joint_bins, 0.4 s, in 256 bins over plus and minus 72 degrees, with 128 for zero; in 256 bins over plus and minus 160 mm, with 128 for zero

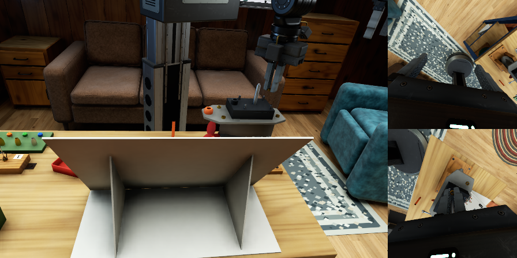R joints 111 8 -122 94 -59 18 -107, 540 -94 240, 0 0 -100, 98 20 0, 9. L joints 123 22 -129 78 -72 35 141, 608 280 369, 0 0 -100, 0 -100 0, 110. Torso joints 815. Base. Camera 899 -651 484, -64 55 -54, 60 79 8

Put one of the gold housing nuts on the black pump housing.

128 128 123 131 133 126 96 0 128 128 128 128 128 128 128 255 128 128 128 128
